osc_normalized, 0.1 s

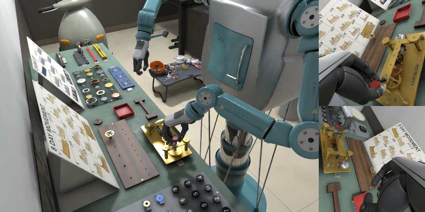R 347 -262 196, 0 0 -100, 76 65 0, 9, tips 18 30 107, 18 64 107, 6 43 75. L 370 68 95, 0 0 -100, -83 56 0, 11, tips 15 -35 124, 24 -61 125, 6 -61 125. Base. Camera 692 640 717, -34 -73 -59, -89 45 -4

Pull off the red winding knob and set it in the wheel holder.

[0.000, 0.000, 0.000, 0.000, 0.000, 0.000, 0.80, 0.000, 0.000, 0.000, 0.000, 0.000, 0.000, 0.000, 0.000, 0.000, -0.001, 0.000, 0.008, 0.000, 0.000, 0.000, 1.00, 0.000, 0.000, 0.000, 0.000, 0.000, 0.000, 0.000, 0.000, 0.000, 0.000, 0.000, 0.000]
